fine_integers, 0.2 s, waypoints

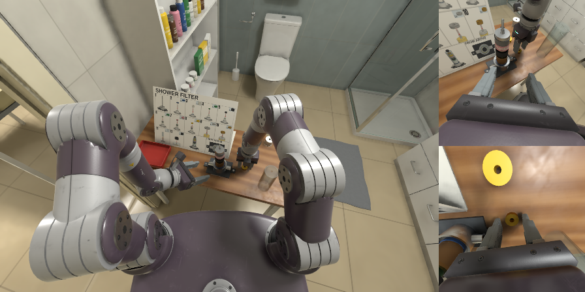R 426 -128 28, 0 0 -100, -17 -99 0, 44. L 323 74 176, 47 -64 -61, -81 -59 -1, 64. Base. Head 0 56. Camera 14 0 816, 56 0 -83, 0 -100 0
42598,-12828,2758,31296,-2610,31,4391,32318,7396,17629,22416,-11433,10992,6419,0,0,0,-17,9777

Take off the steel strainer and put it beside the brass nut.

42705,-12349,7005,31296,-2612,23,4391,32294,7500,17663,22329,-11612,10933,6419,0,0,0,24,9612
